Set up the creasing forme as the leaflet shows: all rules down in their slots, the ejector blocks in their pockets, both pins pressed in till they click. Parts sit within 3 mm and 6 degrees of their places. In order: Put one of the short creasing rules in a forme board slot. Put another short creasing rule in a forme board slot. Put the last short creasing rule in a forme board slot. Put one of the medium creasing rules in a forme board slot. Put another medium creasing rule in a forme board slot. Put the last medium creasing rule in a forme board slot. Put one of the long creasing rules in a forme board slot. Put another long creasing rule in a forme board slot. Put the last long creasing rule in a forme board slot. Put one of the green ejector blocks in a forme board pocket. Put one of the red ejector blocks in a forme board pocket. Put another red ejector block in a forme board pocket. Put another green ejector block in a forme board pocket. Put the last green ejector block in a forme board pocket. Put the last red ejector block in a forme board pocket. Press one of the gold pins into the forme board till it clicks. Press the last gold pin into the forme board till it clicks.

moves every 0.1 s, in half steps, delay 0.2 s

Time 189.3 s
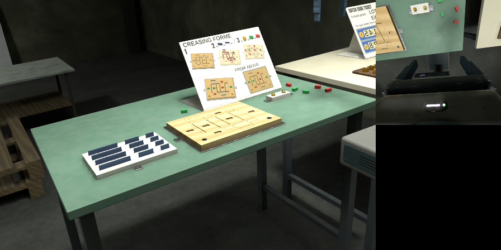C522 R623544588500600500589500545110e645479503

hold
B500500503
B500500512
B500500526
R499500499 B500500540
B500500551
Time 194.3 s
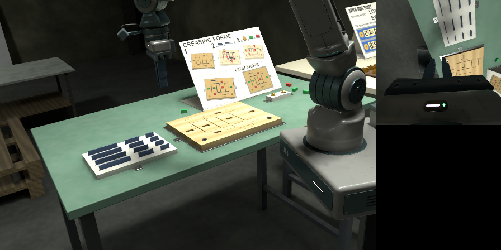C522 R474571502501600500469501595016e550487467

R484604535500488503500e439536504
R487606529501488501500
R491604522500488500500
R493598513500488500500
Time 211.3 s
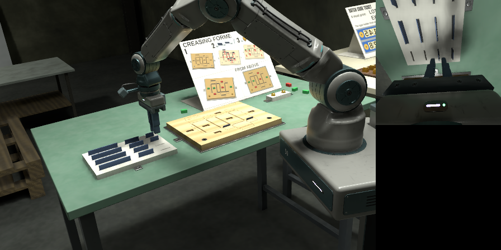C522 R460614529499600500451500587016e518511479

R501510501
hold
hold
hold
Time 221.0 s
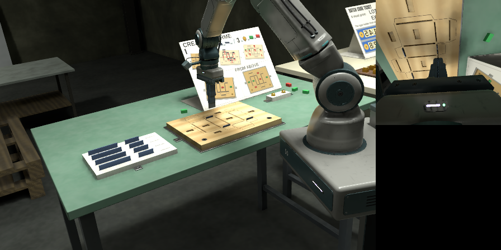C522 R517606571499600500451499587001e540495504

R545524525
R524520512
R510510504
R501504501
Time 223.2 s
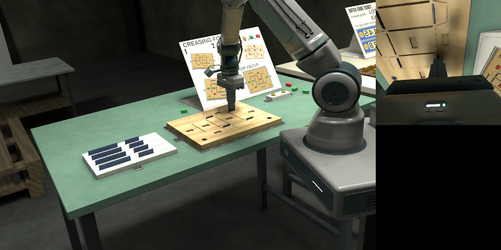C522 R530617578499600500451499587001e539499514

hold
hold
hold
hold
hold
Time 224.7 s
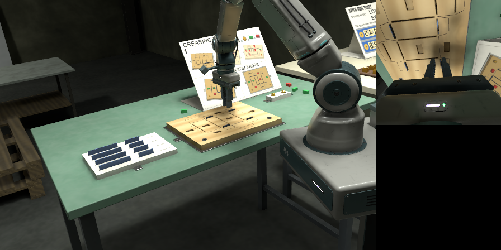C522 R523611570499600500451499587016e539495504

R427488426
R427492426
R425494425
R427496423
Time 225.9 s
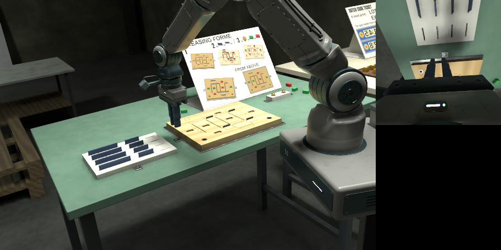C522 R475608523499600500451500587016e529500474

R430516429
R441522440
R457526455
R477530475
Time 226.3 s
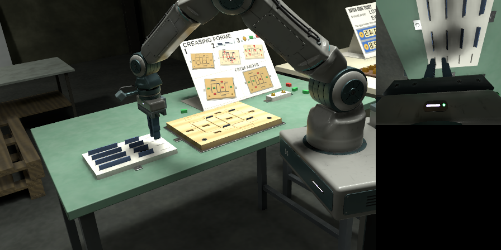C522 R460611507499600500451500587016e523507466

R491530492
R499520501
R501508501
hold
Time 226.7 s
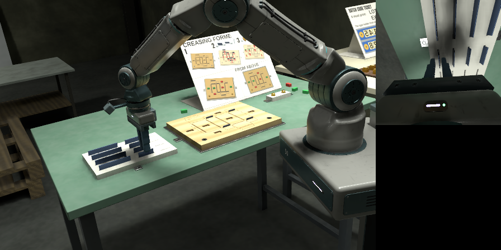C522 R456617503499600500451500587016e520511465

R500500500
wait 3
R500500503
R500500503500500500484
R499498501
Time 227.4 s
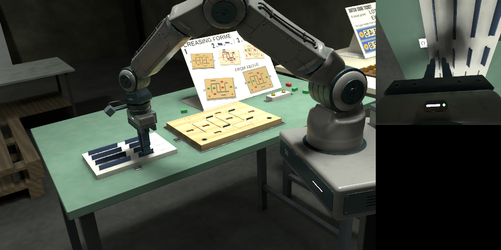C522 R456617503499600500451500587016e520511465

hold
R500500500
R500498500
R500484500
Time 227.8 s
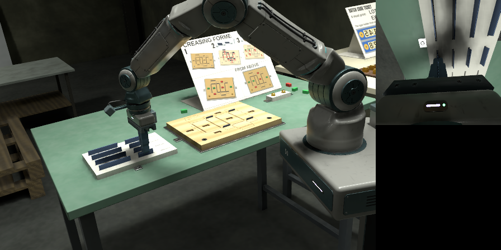C522 R455617503499600500451499587001e520511466

R503466503
R517458508
R537462516
R565468527e541458506
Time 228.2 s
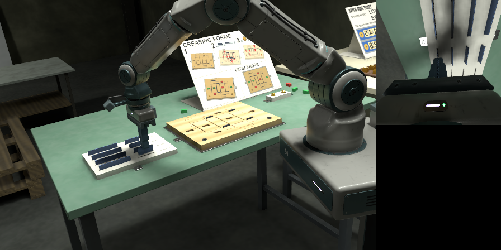C522 R457612504499600500451499587001e522508466

R586474539
R599482543
R601488545
R601492545
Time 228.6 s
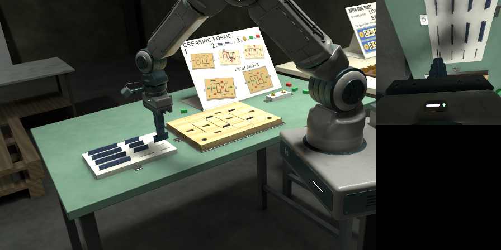C522 R474606511498600500451499587001e533498469

R601494545e552464524
R602496546e550468522
R602498543
R601500545
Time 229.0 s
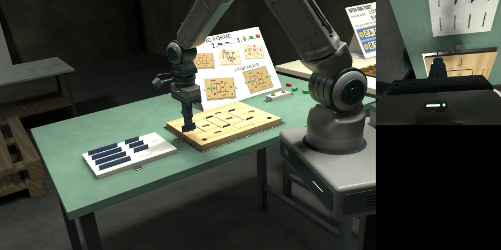C522 R495605520498600500451500587001e545489474

R601502545
R601506545
R601508545
R596514543
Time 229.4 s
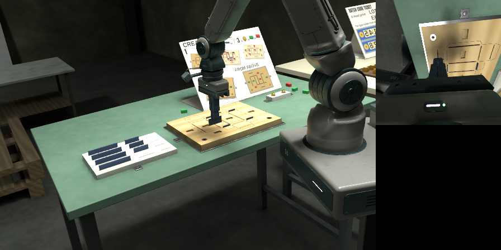C522 R517606530499600500451500587001e555484482

R588518538e516496523
R565522527
R540522518
R519516509
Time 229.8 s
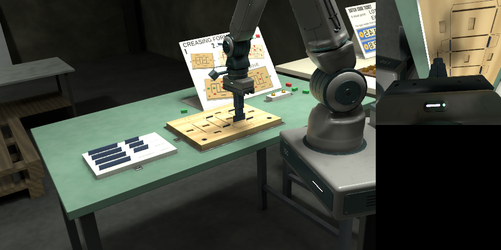C522 R535609537498600500451500587001e560483487

R506508503
R500504500
hold
hold
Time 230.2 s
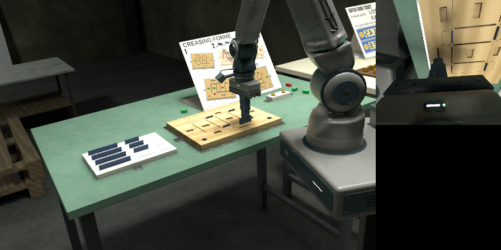C522 R538612539499600500451500587001e558483489

hold
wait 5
R500506500
R500514500
R500516500
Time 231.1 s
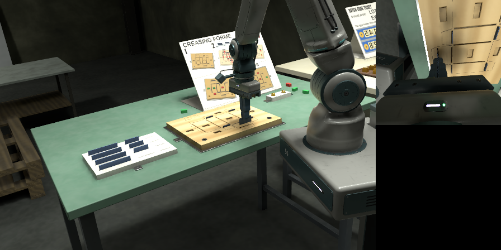C522 R538612539499600500451500587001e558484489

R500516500
R499518499
R499522499
R500518500
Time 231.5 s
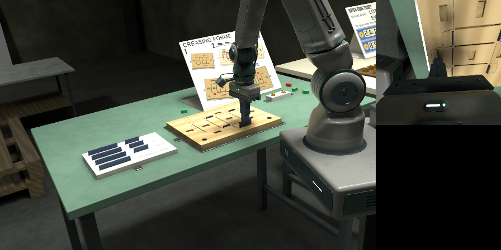C522 R538616539499600500451500587001e554485491

R500510500500500500515
R500504500
hold
hold
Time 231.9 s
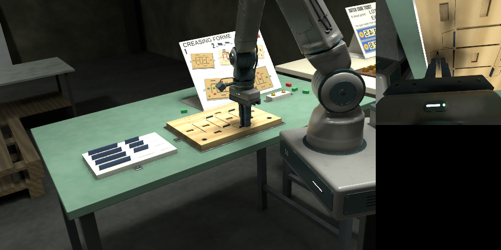C522 R537619539499600500451500587016e552486493

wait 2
R496482499
R486466495
R456460486
R426466477
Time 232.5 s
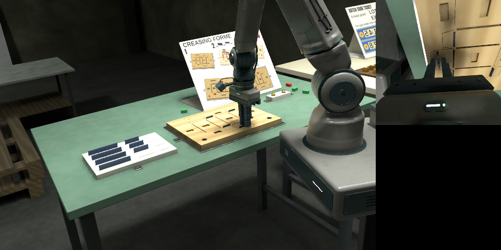C522 R537616539499600500451500587016e554485490

R404474471e476508461
R397480467e463514463
R393486466e456520468
R393490466e454524470
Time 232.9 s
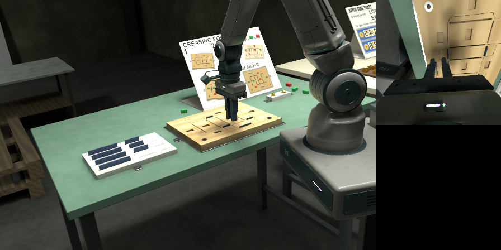C522 R521610534499600500451500587016e551486483

R394494467e451528471
R393498466
R393500466
R393502466
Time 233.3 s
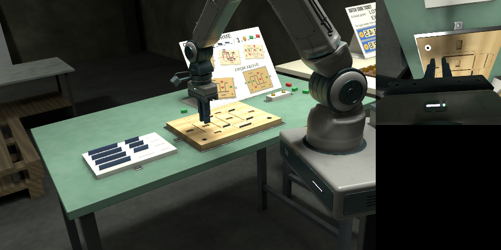C522 R498607526500600500451500587016e540492476

R394504467
R394506467e443548479
R393510468e441554481
R396516468e443558488
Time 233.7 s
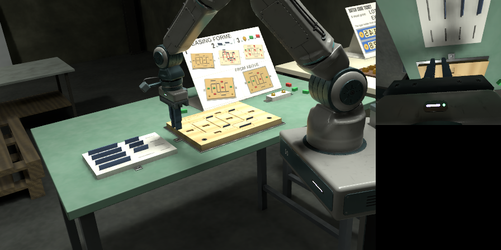C522 R475608519500600500451500587016e528501472

R411522472e450554495
R430526478e459548497
R460532487e470536500
R484534496
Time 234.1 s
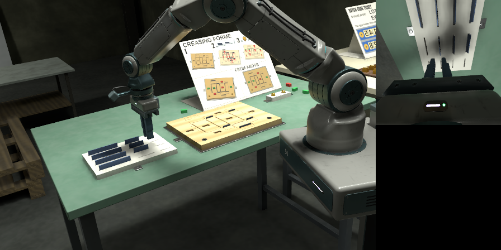C522 R454611513500600500451500587016e518513470

R499522501
R501508501
R501502499
hold
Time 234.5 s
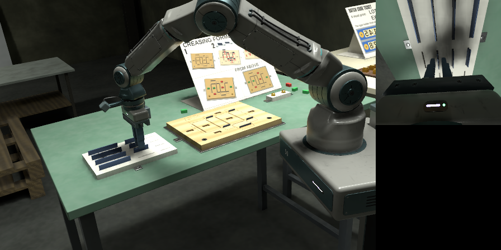C522 R450617512499600500451500587016e515516470

R500500500
hold
hold
R500500500500500500484
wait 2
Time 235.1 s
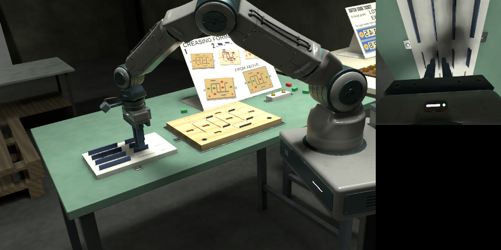C522 R450617512499600500451499587016e515516470

hold
R500490500
R500474500
R509460508
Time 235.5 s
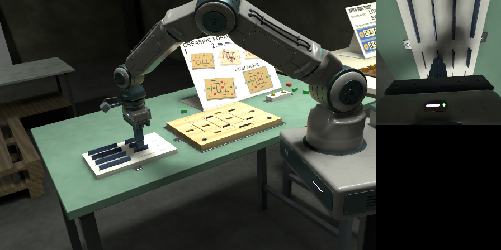C522 R450617512499600500451500587001e515515470

R522456523
R541460544
R560468564
R573478574e529464530
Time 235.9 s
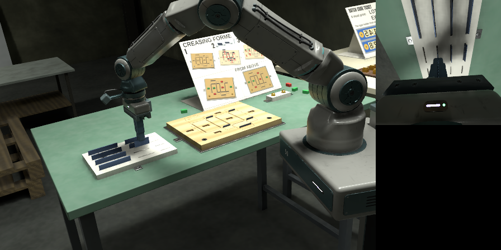C522 R454609515499600500451499587001e520510472

R578484578e525470532
R576492579
R578496581
R578500581
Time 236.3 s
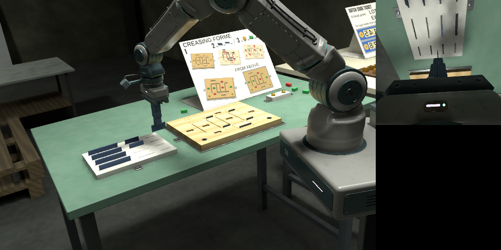C522 R469605531499600500451500587001e526502479

R579504579
R576510577
R573516574e507500542
R559522560
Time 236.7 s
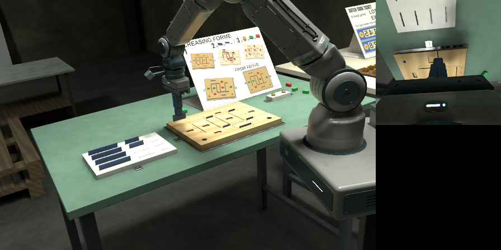C522 R486605548499600500451500587001e530499489

R540528540
R521522522
R507512510
R501504501
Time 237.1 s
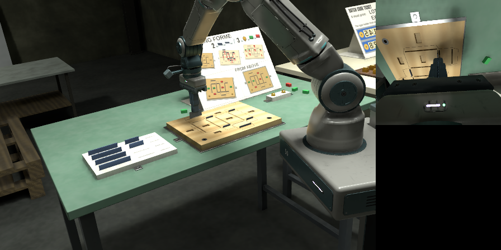C522 R497610559499600500451500587001e530500496

hold
hold
hold
hold
hold
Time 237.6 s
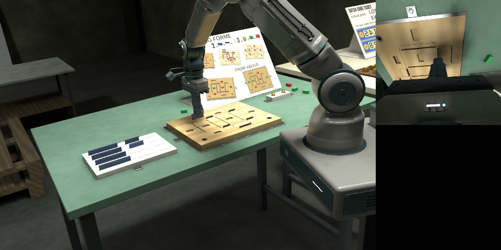C522 R498611559499600500451500587001e530501496

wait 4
R500508500500498500500
R499514499
R499516499
R500516500
R500520500
R500524500
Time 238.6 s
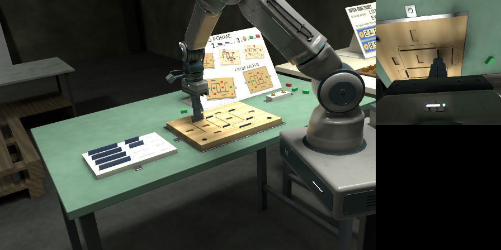C522 R497614559499600500450500587001e529502497

R500518500
R500510500500500500515
hold
hold
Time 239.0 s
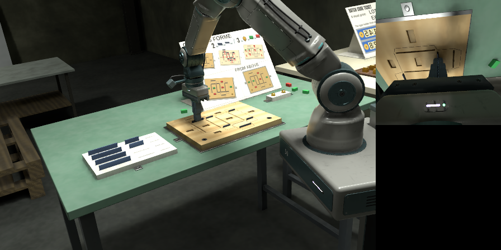C522 R497618559499600500450500587001e527504498

hold
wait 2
R497482497
R490466493
R467460474
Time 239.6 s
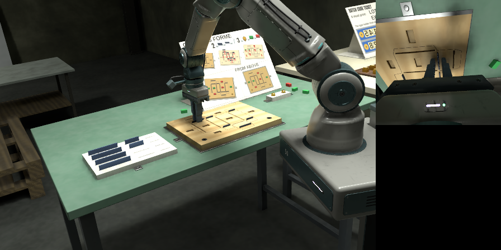C522 R497618559499600500450500587016e528503498

R440462455e494496456
R423470442
R417480436
R416490435
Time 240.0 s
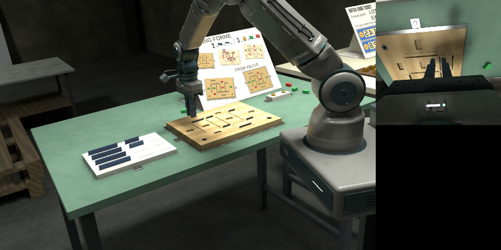C522 R488610553499600500450499587016e527502490

R414494434
R413500432e470530461
R414502434
R414508434
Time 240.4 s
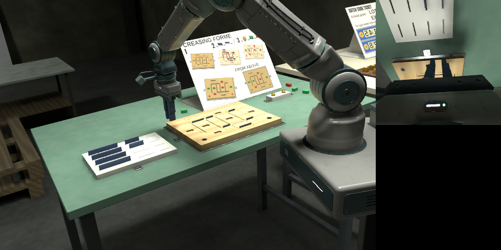C522 R470607539499600500450500587016e522507482

R416514438
R427524443
R443532455
R468536476
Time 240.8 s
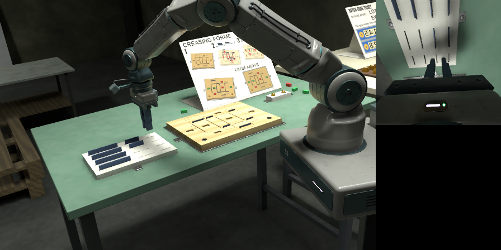C522 R452610525500600500450500587016e515515477

R488534492
R500522500
R501510501e496506496
hold
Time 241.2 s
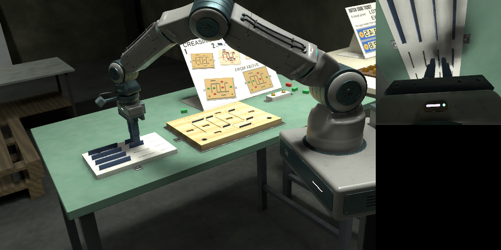C522 R446617520499600500450500587016e512520476

hold
hold
hold
hold
R500500500500500500484
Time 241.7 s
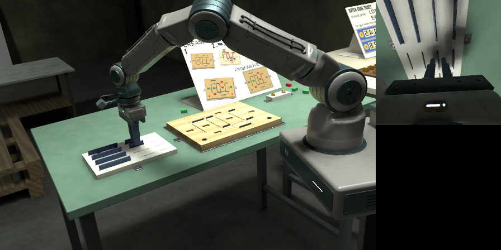C522 R446617521499600500450500587016e511520476

hold
hold
hold
R500490500
R500474500
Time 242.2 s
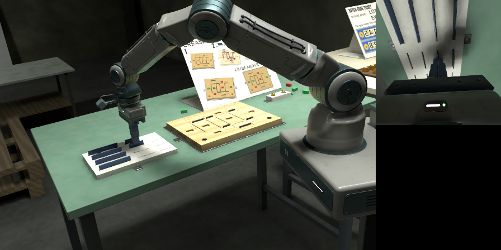C522 R446617521499600500450500587001e511520476

R509460508
R523456522
R540460542
R559468563
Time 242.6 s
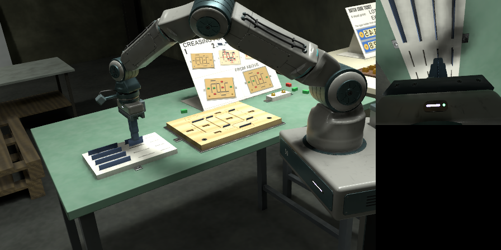C522 R447612522499600500450499587001e514516476

R573476577e528466529
R578484581
R578492578
R578496581
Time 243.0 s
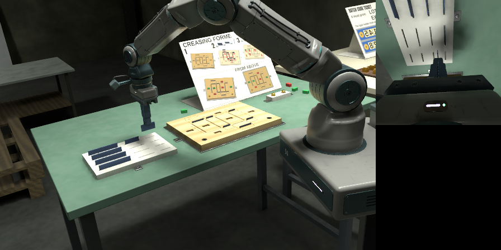C522 R460605535499600500450499587001e520509483

R578500581
R576504579
R575510578e511494541
R573516574e508500541
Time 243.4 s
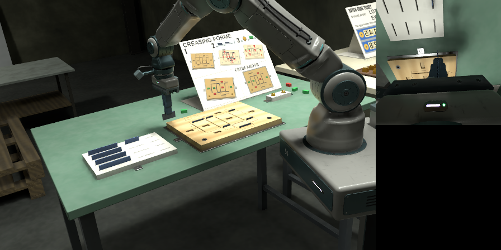C522 R477605552499600500450500587001e525504492

R560522559e506504538
R538526541
R521524522
R509514508
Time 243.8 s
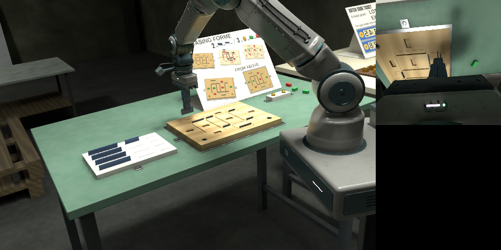C522 R491609566499600500450500587001e526505500

R501504501
hold
hold
R500500500
